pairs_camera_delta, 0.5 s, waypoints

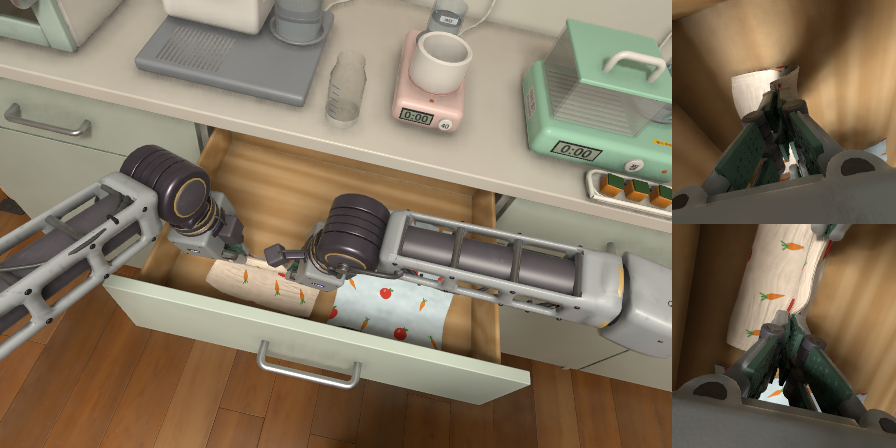R -55 83 682, -33 31 89, 20 -90 39, 2. L -175 46 679, 9 39 91, 22 -90 37, 2. Camera 1354, 13 -54 -83

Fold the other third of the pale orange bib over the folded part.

R: position x=-2 y=+12 z=-1 rotation rx=+3.3 ry=+0.7 rz=+0.0 grip=-2 | L: position x=-5 y=+22 z=-5 rotation rx=+2.4 ry=+0.5 rz=+0.0 grip=+1
